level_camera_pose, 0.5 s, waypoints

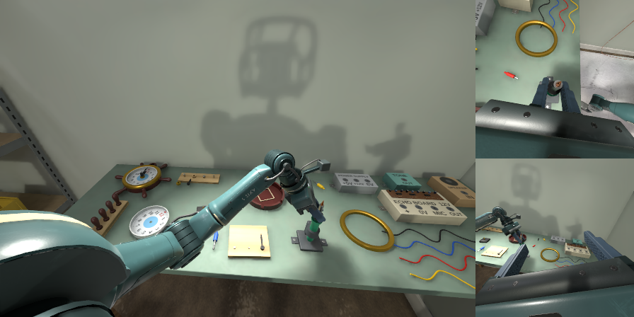R 438 189 9, -1 7 100, 93 -37 3, 110. L 235 425 356, 63 77 -12, -19 0 -98, 25. Base. Head 28 34. Camera 567, 0 55 83, 100 0 0
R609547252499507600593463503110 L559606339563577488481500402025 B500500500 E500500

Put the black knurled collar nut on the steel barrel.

L559607339563577488481500402000
